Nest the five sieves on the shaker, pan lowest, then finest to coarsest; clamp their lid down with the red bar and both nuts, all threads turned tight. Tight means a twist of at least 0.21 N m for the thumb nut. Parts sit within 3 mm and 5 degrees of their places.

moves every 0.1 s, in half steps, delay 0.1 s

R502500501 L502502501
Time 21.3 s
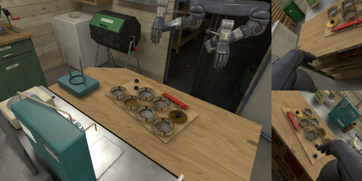C538 R546613543500600500471500404096t515488623i521606624m504606625r487607622l472604602e553618621 L634633497500600500529500596096t515512623i521394624m504394625r487393622l472396602e657636573

B501497502
R504502501 B504490507
B508481514
B512472520
B516464525
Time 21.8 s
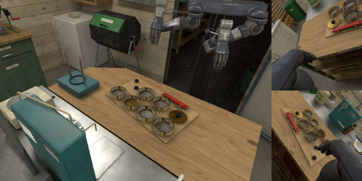C538 R540613537500600500474500403096t515488623i521606624m504606625r487607622l472604602e544618615 L630632495500600500525500597096t515512623i521394624m504394625r487393622l472396602e650636572

B519457530
L500502500 B522452535
B524448538
B525446539
B525445540
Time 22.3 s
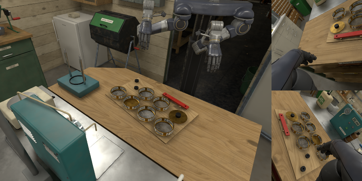C538 R519613515500600500488500401096t515488623i521606624m504606625r487607622l472604602e513618593 L614633485500600500512500599096t515512623i521394624m504394625r487393622l472396602e624636564

B524446539
B523448537
B521452535
B519458531
B515465525
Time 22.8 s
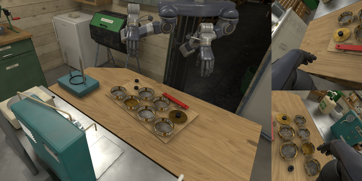C538 R501613487501600500503500400096t515488623i521606624m504606625r487607622l472604602e485618565 L599633471500600500497500600096t515512623i521394624m504394625r487393622l472396602e599636552

B512473519
B508482514
R505498504 B504491507
hold
hold
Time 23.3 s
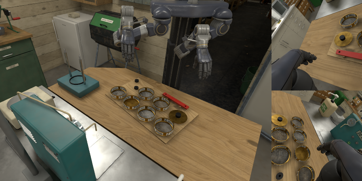C538 R498613480500600501506500400096t515488623i521606624m504606625r487607622l472604602e477618556 L596633468500600500494500600096t515512623i521394624m504394625r487393622l472396602e592636548

hold
hold
hold
hold
Ri501500500r500489501l500498501
